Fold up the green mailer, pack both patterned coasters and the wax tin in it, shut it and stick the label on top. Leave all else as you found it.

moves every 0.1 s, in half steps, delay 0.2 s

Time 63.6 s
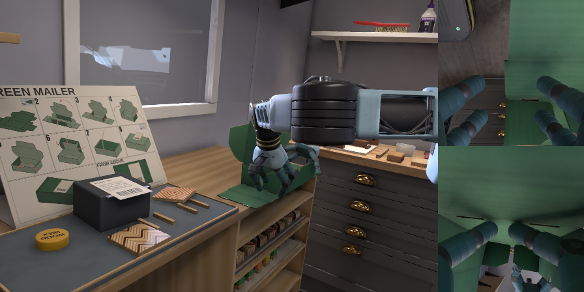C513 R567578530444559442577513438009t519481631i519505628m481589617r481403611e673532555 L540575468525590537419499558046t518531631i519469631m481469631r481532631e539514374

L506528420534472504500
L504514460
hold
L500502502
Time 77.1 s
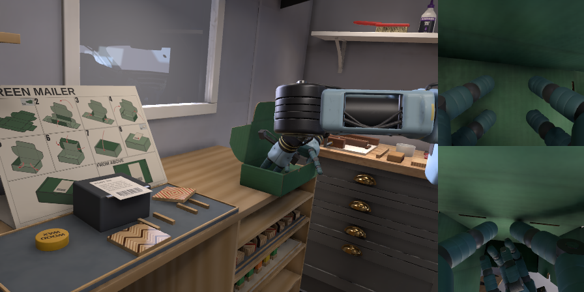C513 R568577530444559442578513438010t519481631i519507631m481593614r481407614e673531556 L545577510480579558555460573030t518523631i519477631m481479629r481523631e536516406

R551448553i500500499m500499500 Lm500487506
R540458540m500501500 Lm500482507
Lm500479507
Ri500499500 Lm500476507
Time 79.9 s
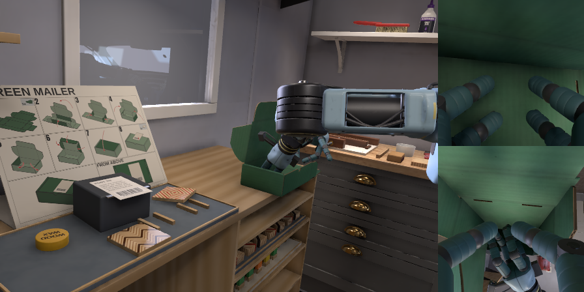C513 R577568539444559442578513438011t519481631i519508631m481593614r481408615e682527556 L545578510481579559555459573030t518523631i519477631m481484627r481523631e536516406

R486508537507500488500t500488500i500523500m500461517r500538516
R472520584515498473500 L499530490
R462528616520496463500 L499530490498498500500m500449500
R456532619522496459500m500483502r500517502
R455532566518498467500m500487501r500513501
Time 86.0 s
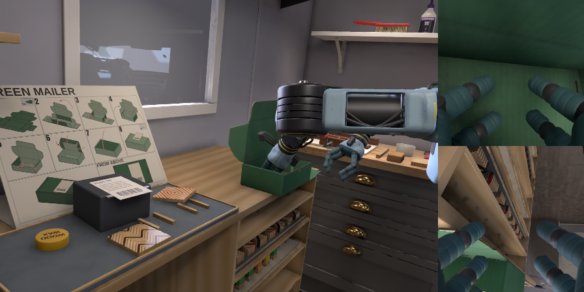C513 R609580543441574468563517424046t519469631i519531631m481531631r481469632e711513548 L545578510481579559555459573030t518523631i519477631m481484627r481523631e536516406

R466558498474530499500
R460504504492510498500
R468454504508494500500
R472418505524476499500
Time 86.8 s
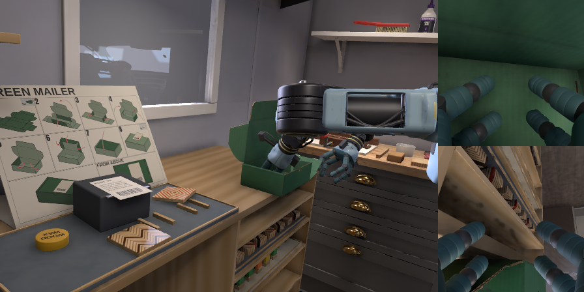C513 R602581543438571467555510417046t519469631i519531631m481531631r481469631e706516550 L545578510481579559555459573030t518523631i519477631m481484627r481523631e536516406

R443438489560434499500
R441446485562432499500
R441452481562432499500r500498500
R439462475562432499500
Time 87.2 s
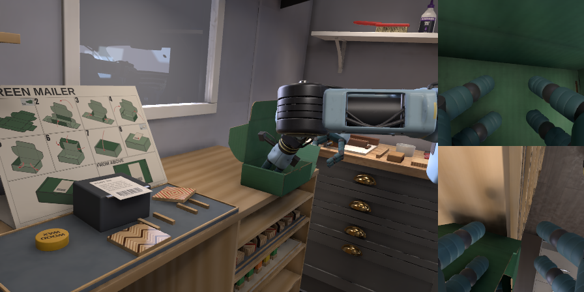C513 R594568543450582472580532450046t519469631i519531631m481531631r481470631e697516554 L545578510481579558555459573030t518523631i519477631m481484627r481523631e536516406

R434472469562432499500
R430480466562432499500
R430486462564432499500r500498501
R432494464564432499500
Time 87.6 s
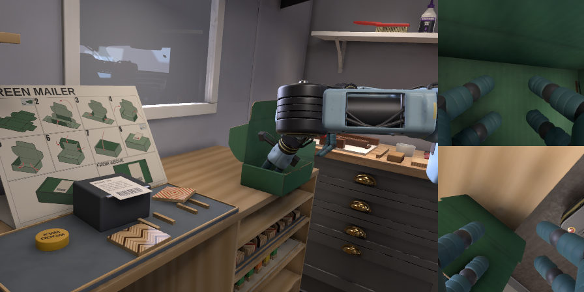C513 R583561539461591488591540507046t519469631i519531631m481531631r481470631e676515558 L545578510481579558555459573030t518523631i519477631m481484627r481523631e536516406

R436504465562430499500r500496501e413482491
R438518467562432497500r500490502
R444530471562436497500r500487503
R461544478558452499500r500484503 Lm500453500
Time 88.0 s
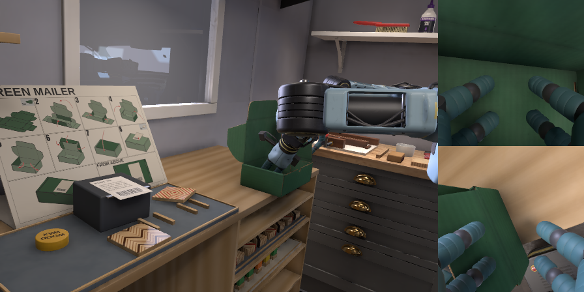C513 R573559535463593505581530551046t519469631i519531631m481531631r481478629e664513558 L545578510480579558555460573030t518523631i519477631m481481627r481523631e536516406

R477556487552472503500r500484502
R498560500541488512500r500487501 Lm500453501
R513560509529498520500 Lm500453501
R515554511519500519500 Lm500454501
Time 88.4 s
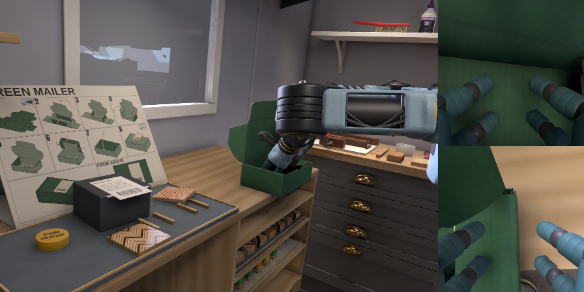C513 R566565531460588525560505580046t519469631i519531631m481531631r481468631e654513555 L545578510481579558555459573030t518523631i519477631m481482627r481523631e536516406

R511550509511500515500r500501500
R502536506r500505500 Lm500454502
R500522502r500508500 L498530494m500455502
Rr500509500
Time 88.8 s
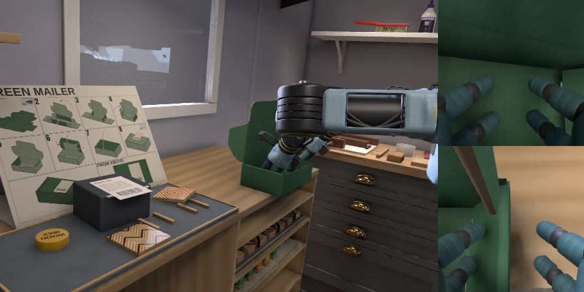C513 R567573533450579536559500581046t519469631i519531631m481531631r481458632e656517556 L545578510481579558555459573030t518523631i519477631m481482627r481523631e536516406

Rr500510500
Rr500510500 Lm500455502
Rr500510499
Rr500509499 Lm500456503
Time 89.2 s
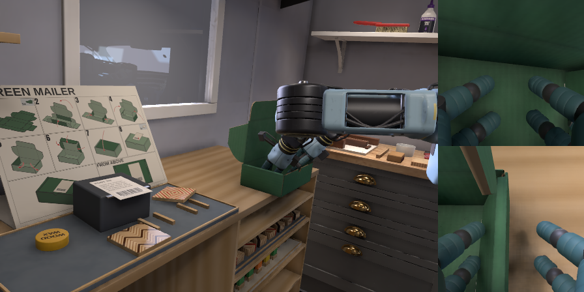C513 R567576533449578537559500581046t519469631i519531631m481531631r481464632e657519556 L545578510481579558555459573030t518523631i519477631m481482627r481523631e536516406

Rt500505500i500495500m500496500r500502499
Rr500500499
R498502502t500505500i500495500m500496501 Lm500456503
R498502500t500505500i500494500m500496500
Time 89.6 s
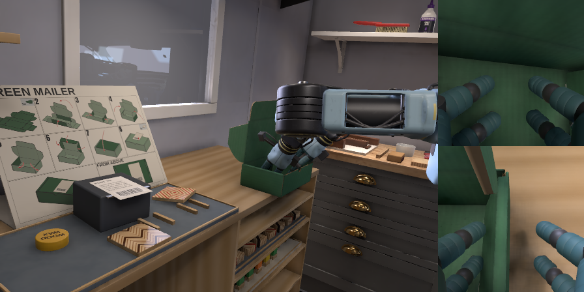C513 R567576533449578537559500581040t519472631i519528631m481529631r481464631e657519556 L545578509481579558554459573030t518523631i519477631m481483627r481523631e536516406

R496502498t500501500i500494500m500495500r500501500
Ri500494500m500495500
R496502498t500499500i500494500m500495500
R496502498500502498500i500494500m500495500 Lm500456503
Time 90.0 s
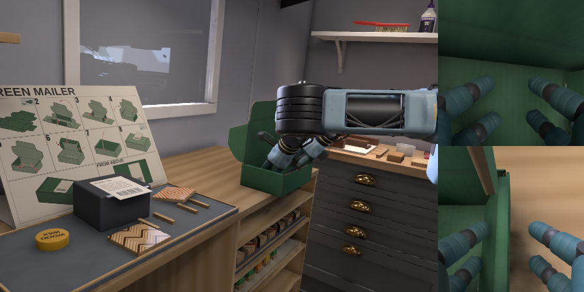C513 R567576533449578537559500581032t519474631i519522631m481524631r481464631e656519556 L545578509481579558555459573030t518523631i519477631m481483627r481523631e536516406

Ri500494500m500495500
R496502498i500494500m500495500
Ri500494500m500495500 Lm500457503
R496502498i500494500m500495500
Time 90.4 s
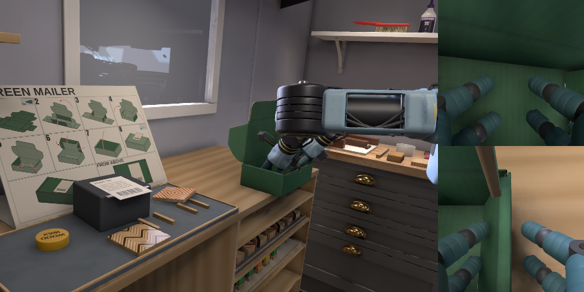C513 R567576533450578537559500580027t519473631i519516631m481519631r481463631e655519555 L545578509481579558555459573030t518523631i519477631m481483627r481523631e536516406

Ri500494500m500495500
Ri500494500m500495500r500501500
Ri500494500m500495500 Lm500457504
R500502502500500498500i500499500m500495500
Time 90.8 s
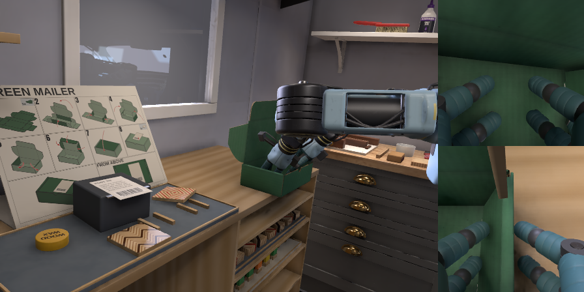C513 R566576532450578537559500580021t519473631i519510631m481513631r481463631e655519555 L545578509481579558555459573030t518523631i519477631m481483627r481523631e536516406

Ri500500499m500495500r500501500
Rm500495500r500501500
R498502502t500503499i500494498m500497499r500504500
Rt500514496i500479490m500482491r500521497
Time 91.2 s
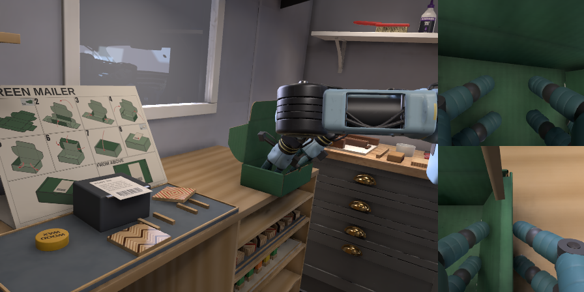C513 R566576533450579537560500580020t519473631i519509632m481509631r481463631e655519555 L545578509481579558555459573030t518523631i519477631m481483627r481523631e536516406

Rt500524491i500467478m500470479r500537489
R498502500t500527489i500463472m500465473r500541484
Rt500524490i500464472m500467474r500537485
R498500496r500531487 Lm500457503
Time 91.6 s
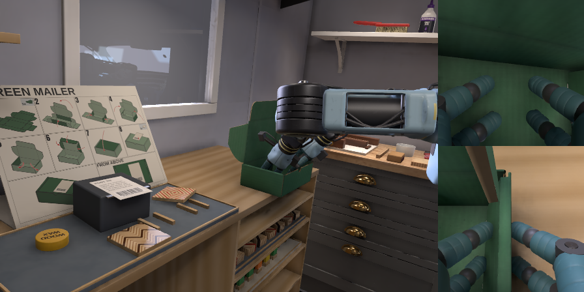C513 R567576533451579537560500580010t519479630i519505630m481505630r481471631e655519555 L545578509481579558555460573030t518523631i519477631m481483627r481523631e536516406

R498496492m500471476r500518492
R498494492r500518493
R496492492
hold
R496492492
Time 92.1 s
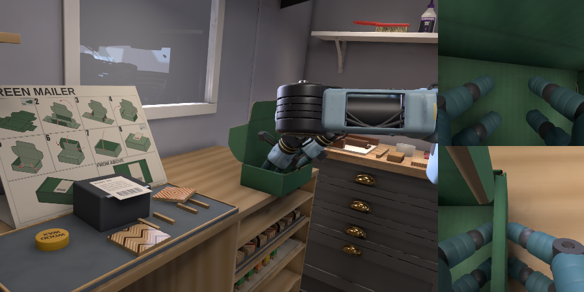C513 R567577534451579538560499580003t519483628i519501629m481501628r481482628e655519555 L545578509481579558555460573030t518523631i519477631m481483627r481523631e536516406

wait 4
R498498494t500516493i500472478m500475481r500515494
R500502496t500511496i500477484m500481487r500507497
R500504496t500508497i500481488m500485491r500502499
R498506496t500506499i500484491m500489494r500499501 Lm500457503
R498508496t499505499i500487492m500491495r500497501
R498510496t499504499i500489493m500493496r500496501 L500524496
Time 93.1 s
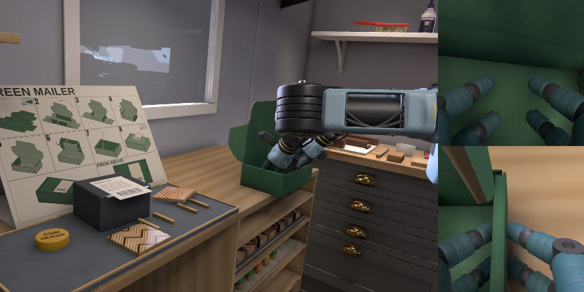C513 R567577534451578537560499580004t519482629i519501629m481501628r481481628e656519555 L545578509481579558555460573030t518523631i519477631m481483627r481523631e536516406

Rt500504500i500490495m500494497r500496501 L500490494
R498510496t500503500i500492496m500496498r500501500 L501450490
R498510494i500494497m500498499r500501500e496504498 L511410477e497452476
R500506496t500505498m501500500r500501500e498496500 L520384463498498502500m500474498
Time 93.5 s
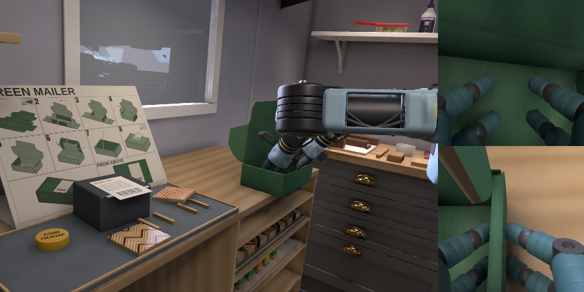C513 R567577534450578537560500580005t518480629i519500628m481501628r481477629e656519555 L545577509481579558555460573030t518523631i519477631m481481629r481523631e536516406

R502502496i500496499m500501501r500499500e496498498 L521386437486494509500m500516501
L505406412473488513500m500530501
R502500498t500504499i500495498 L484430387459484520500m500531500
Rt500507499i500492497m500496499r500503499 L469448371453480523500
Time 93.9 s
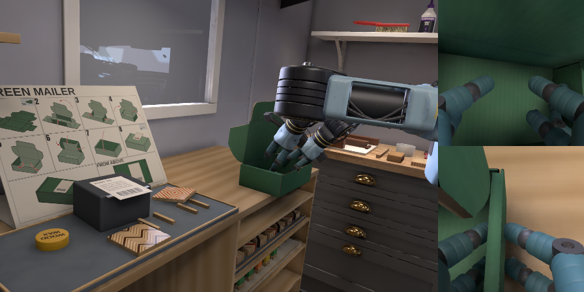C513 R567578534450578537559500580005t519479630i519500628m481501628r481477630e656519555 L547561504479580556554462575030t518523631i519477631m481445631r481523631e536507401

L457462362455482522500m500510498
Rt500506499i500494498m500498500r500501500 L448472359461484518500
Rt500505499i500496499m500500501r500498501 L438484359475488511500
L437492367484494507500m500501500
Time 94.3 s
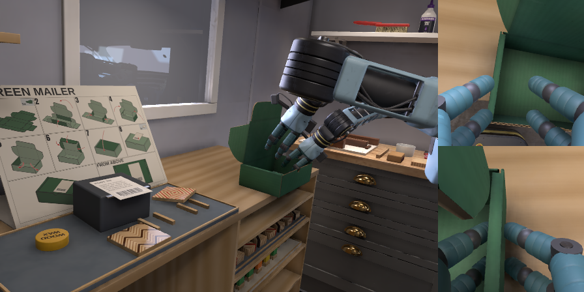C513 R567578534451579537559500580005t519479630i519500629m481500629r481477629e656519555 L541550480462587530548490587030t518523631i519477631m481476631r481523631e537497389

Rt500506499i500494498m500499500r500501500 L455498404
Rt500507498i500493497m500498499r500502499 L477500449
Ri500491496m500496498r500504499 L493500484498498500500
Rt500505498i500495497m500499499r500499500
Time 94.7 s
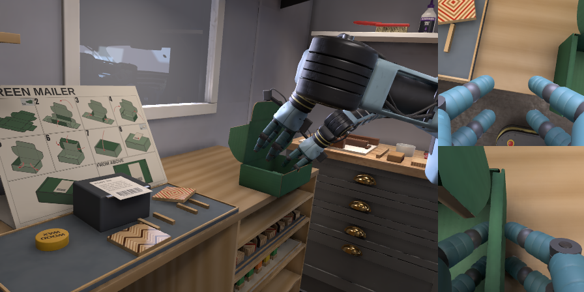C513 R567578533451579537559499580005t519479631i519501630m481501630r481476630e656519555 L532548459458588522545499589030t518523631i519477631m481477631r481523631e540500372

Rr500499500
Rt499506498i500494497m500499500r500501500
Rt499507498i500493497m500498499r500502500
Ri500492496m500497499r500503499 L504498498
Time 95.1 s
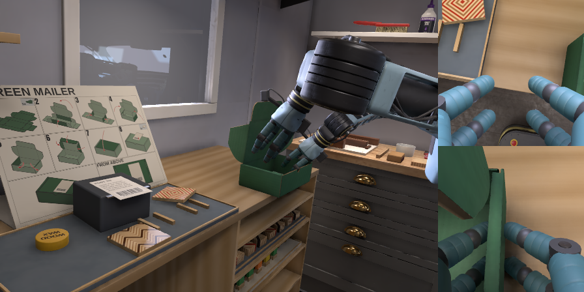C513 R567578534451579537559499580005t519479630i519500630m481501629r481476630e656519555 L531548459458588521545500590030t518523631i519477631m481477631r481523631e540500372

Rt500507498 L506498496
Rm500498499
Ri500493497 L504498498
hold
hold
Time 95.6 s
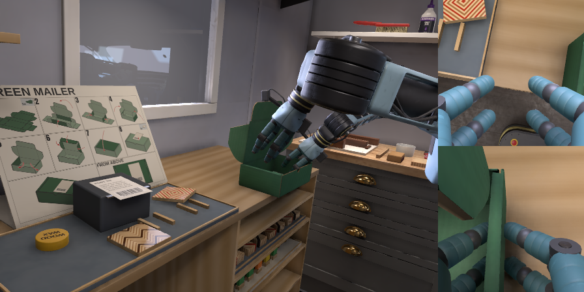C513 R567578534451579537559499580005t519479630i519500630m481500629r481477629e656519555 L531548458458588521544500590030t518523631i519477631m481477631r481523631e540500372

B502503500
B508512500
B516525501
Rt500506498i500495497m500499499r500500501 B524537501
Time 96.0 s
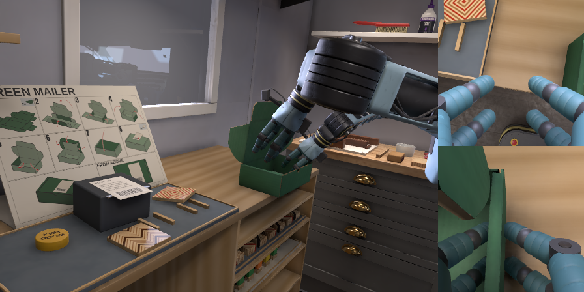C513 R566578533450579537560500580005t519479630i519500630m481500629r481477629e655519555 L531548458458588521545500590030t518523631i519477631m481477631r481523631e540500372

Rt500505499i500496499m500499500r500498501 B529545502
Rt500506499i500495498r500499500 B530546502
R500500498i500493497m500498499r500501500 B527542501
Rt500507498i500491495m500496498r500503499 B520532501
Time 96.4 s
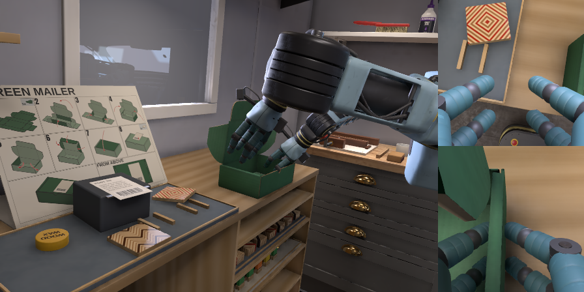C513 R544578525451579537559499581005t519480630i519501630m481501630r481476630e633519547 L509549449458588521544500590030t518523631i519477631m481477631r481523631e520500363

B512519500
Rm500498499
hold
Rt500504499i500494497m500501500r500498500
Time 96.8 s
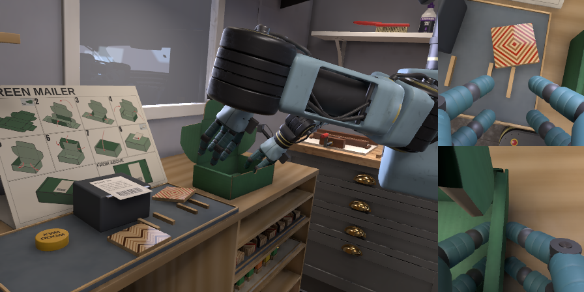C513 R534578521451579537559499581005t519480630i519501630m481500629r481477630e624519544 L499549445458588521544500590030t518523631i519477631m481477631r481523631e510499359

hold
hold
Rm500499500
Rt500502500i500497499r500497501
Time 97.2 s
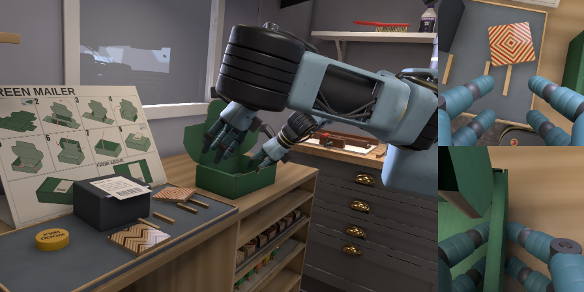C513 R535578521450579537559499581005t519480630i519501630m481501629r481475630e624519544 L500548446458588521544500590030t518523631i519477631m481477631r481523631e510500359

hold
hold
hold
hold
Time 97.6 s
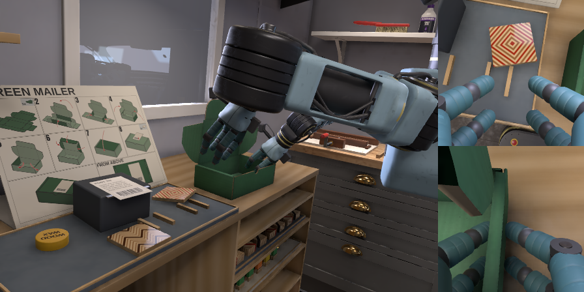C513 R535578521450579537559499581006t519479631i519502631m481501629r481473630e624519544 L500548446458588521544500590030t518523631i519477631m481477631r481523631e510500359

R495498510500496500500t500504499i500495498m500498499r500501500 L461524518502494502500t500511500i500489500m500489500r500511500
R487498521500494500500t500507497i500491495m500494496r500506498 L422550536502488506500t500523500i500477500m500477500r500523500
R482500529500492500500i500490495m500493496 L389572550502482508500t500533500i500467500m500467500r500533500
R482500529500492500500t500509497i500488494m500492495r500508498 L383580552502482508500i500473500m500473500r500527500
R489498521500494502500t499510497i500486492m500491495r500509498 L390584548504482508500
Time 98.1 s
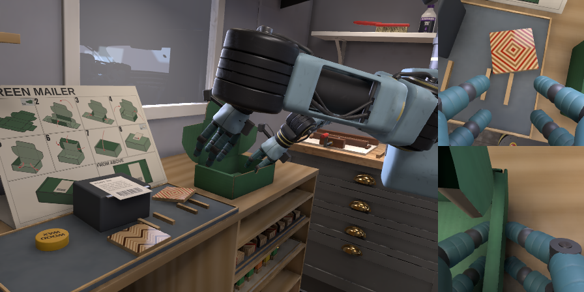C513 R534578522450579536558499582006t519480631i519501631m481500629r481474630e624519544 L494552448456588520541500591047t518532631i519469631m481469631r481531631e508501362

R497498510t499511497i500486492m500490495r500510498 L406584539504486508500i500492499e487528559
R500498502500498500500r500509498 L439560525502490508500
Rr500508498 L471530512502496506500
Rt500511496
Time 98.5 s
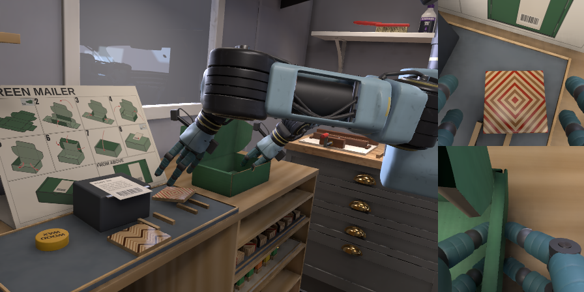C513 R531578527448579534555500584004t518480630i519500630m481498628r481477629e625518544 L473568458451586516531500595098t518557631i519443631m481443632r481557631e505507375

hold
hold
hold
hold
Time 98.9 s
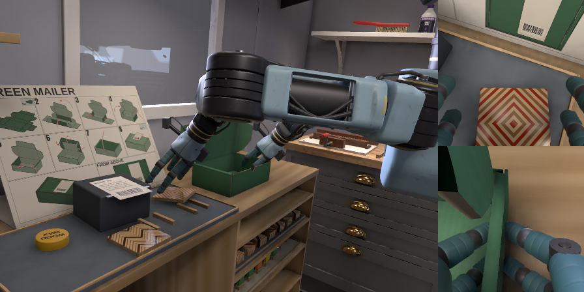C513 R531578526448579534554499584004t518480630i519501630m481498628r481477630e625518544 L471570459449585516530500596099t518558631i519442631m481443632r481558631e505507375

hold
R504498500
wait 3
Rt500508497i500489494m500493495r500507498 L504516500i500501500
R502498498t500503499i500496498m500498498r500502499 L506534500t500496501i500508502m500506501r500493501
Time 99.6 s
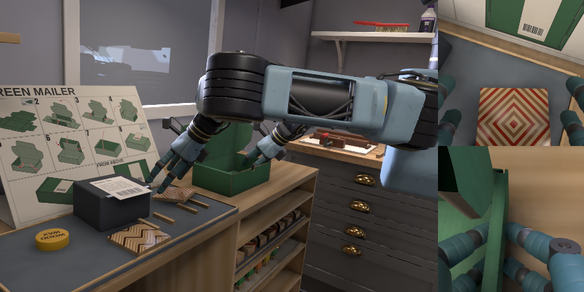C513 R531578527449579534554499584004t519480630i519501630m481498628r481477630e625518544 L471570459449585516530500595099t518558631i519442631m481443632r481558631e505507375

R501492490500506502500t500499500i500501500m500501500r500499500 L506540500500502500500t501500500i500501500m500499500r500501500
R503482484500512502500t500497500i500503500m500503500r500497500 L504534500t500495501i500509502m500508502r500492502
R505462480500512502500t500495500i500505500m500505500r500495500 L502520498t500501499i500498499m500498499r500502499
R509440481500510502500t500493500i500520500m500521501r500493501 Lt500496501i500506501m500506501r500493501
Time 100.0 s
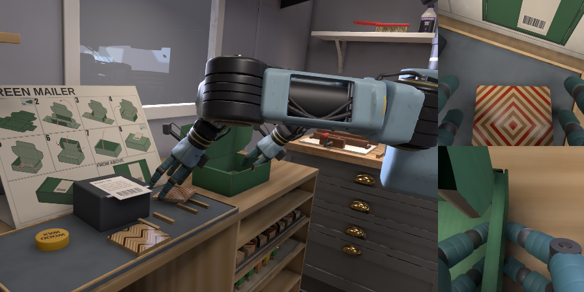C513 R531578526449579534555499584006t519479630i519501630m481499628r481476630e625518544 L472574459449585516530500595094t518556632i519446632m481445632r481555632e505509376

R515422485502506504500t500495501i500520501m500524502r500497501 Lt500492501i500512501m500512501r500488501
R520416493502502504500t500500501m500518502r500501501 Lt500501500i500497499m500498499r500502499
R522438507t500505501r500506501 L502500500m500495498r500506498
R523466519502500502500t500505500 Lm500492498r500509498
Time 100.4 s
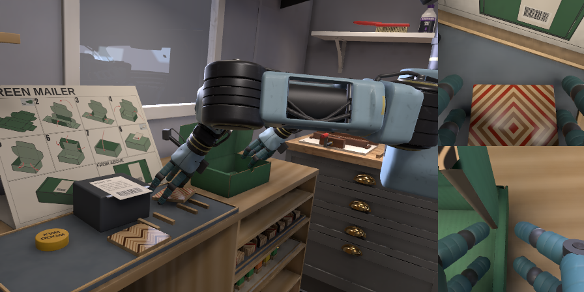C513 R533567523449577538560500580030t519472631i519518631m481518630r481471630e625514544 L471577459449585516530500595081t518550633i519453633m481450633r481549633e505510376

R519488519 Lt500503499r500505499
Lm500499500r500501500
hold
hold
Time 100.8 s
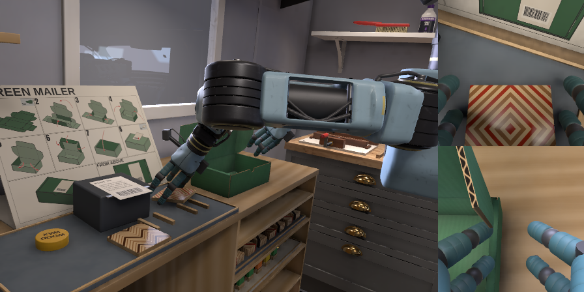C513 R536561526448576539560500580030t519477631i519523631m481523631r481476631e629513545 L471577459450585516531500595095t518556631i519445631m481443631r481557631e505510376

hold
Lt500489500i500505500m500511500r500489500
hold
Lt500495500i500505500m500505500r500495500
Lt500497500i500505500m500504500
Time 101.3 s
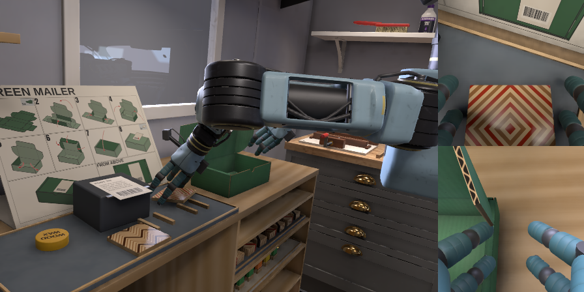C513 R536561526448576539560500580030t519477631i519523631m481523631r481477631e629513545 L471577459450585516531500595093t518555631i519445631m481445631r481555631e505510376

Li500505500m500499500r500501500
Lt500499500i500502500m500502500r500498500
Lt500496500i500507501m500508501r500491501
Lt500492500i500512501m500515501r500484501
Lt500489500i500516500m500519500r500481500
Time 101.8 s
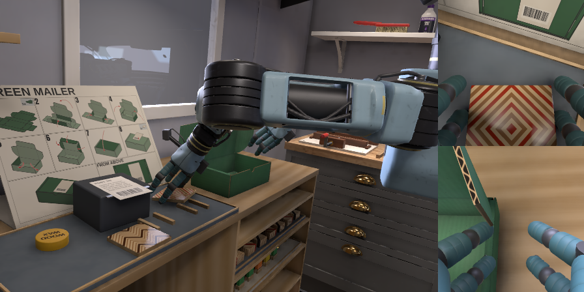C513 R536561526448576539560500580030t519477631i519523631m481523631r481477631e629513545 L471577459450585516531500595078t519546631i519452631m481451631r481550631e505510376

Lt500502500i500498500m500503500r500497500
L502492498m500503500r500497500
L502476498m500504500r500496500
L506452500m500505500r500495500
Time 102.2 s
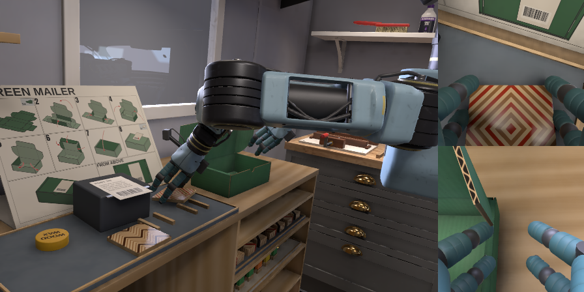C513 R536561526448576539560500580030t519477631i519523631m481523631r481477631e629513545 L471577459450585516531500595058t519538631i519464632m481452631r481548631e505510376

L514426499m500506500r500494500
R502506496500502500500 L534416508500504500500r500493500
R501520490500504500500 L563424523500512500500m500507500
R501530488500504500500 L592440539500518500500r500492500
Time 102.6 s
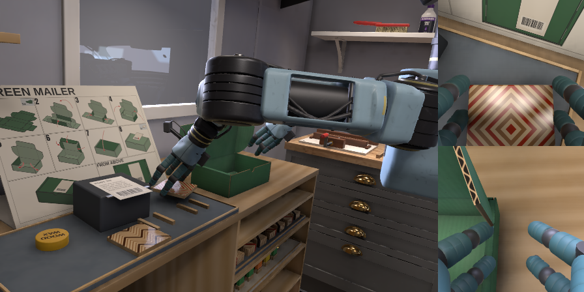C513 R536561526448576539560500580030t519477631i519523631m481523631r481477631e629513545 L472570459450585516530500595074t519545631i519455632m481451631r481549631e505508375

R501530490 L611454548500522500500m500508500e500472538
R504534494 L615462558500524500500m500509500r500491500
Rr500496502 L612468564498524500500i500500499
R508514500r500494503 L600478579498524500500m500510500r500490500
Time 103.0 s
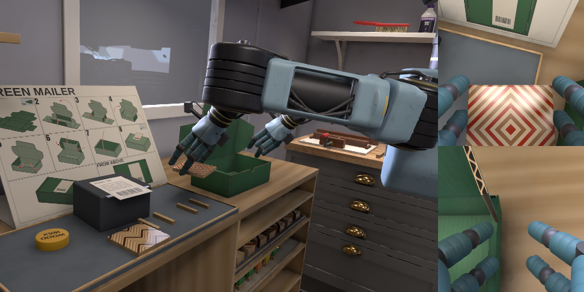C513 R536562524448575540562501578030t519477631i519523631m481523631r481481629e627514545 L488558465451584522540500592074t519545631i519455632m481451631r481548631e505501379

R508484504498500496500r500493504 L579492596500524500500m500511500
R533462512484498503500r500492504 L562506613500524498500r500489500
R570450526461496518500r500493503 L549514624500524498500m500512500
R608448538441496529500r500499500 L540512602502520500500r500488500
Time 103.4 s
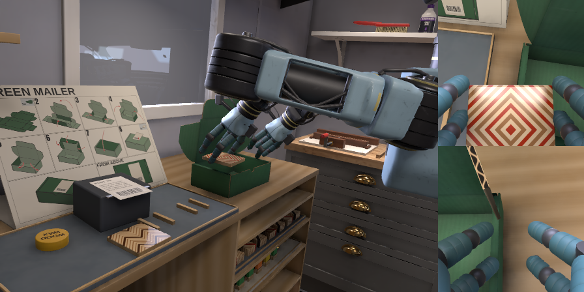C513 R536562524449577538562502578030t519477631i519523631m481523631r481478631e630513545 L504555479454585528553501585074t519545631i519455631m481452630r481548631e506500394

R628454543428496536500r500502499 L527506563m500512500
R610460538438496533500 Lm500513501r500487500
R563472523 L500500502502502500500
R522484507485500511500 Lm500514501r500486500
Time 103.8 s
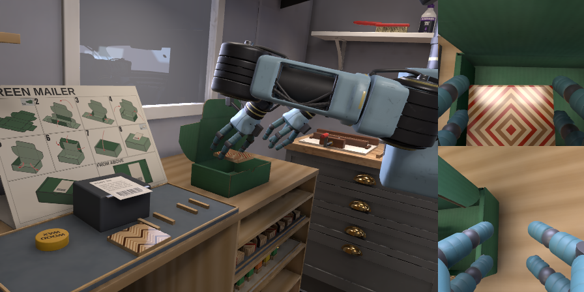C513 R551555529438577515558533575030t519477631i519523631m481523631r481475632e658513545 L510557495458585532561501579074t519545631i519455631m481452630r481548631e509501405

R500496500r500501500
Lm500515500r500485500
hold
Lm500516500r500484500
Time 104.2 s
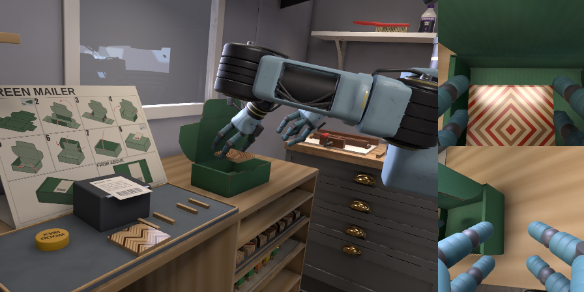C513 R558551532430572502553550568030t519477631i519523631m481523631r481476631e673512540 L510557496458585533562500579074t519545631i519455631m481452631r481548630e509502405

hold
L500498496m500517500r500483500
hold
Lm500518500r500482500
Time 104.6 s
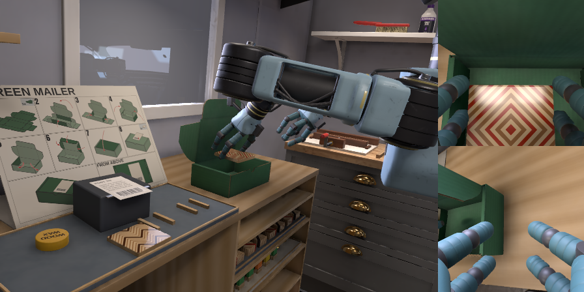C513 R559551532430571502553550568030t519477631i519523631m481523631r481477631e673512540 L511557496458585533562500579074t519545631i519455631m481452631r481548630e509502406

hold
Rt500494500i500506500m500506500r500494500 L500504498t500504500i500496501m500515501r500485502
Rt500482500i500518500m500518500r500482500 L490526507
Rt500471500i500529500m500529500r500471500 L481554513i500497500m500514501r500486502
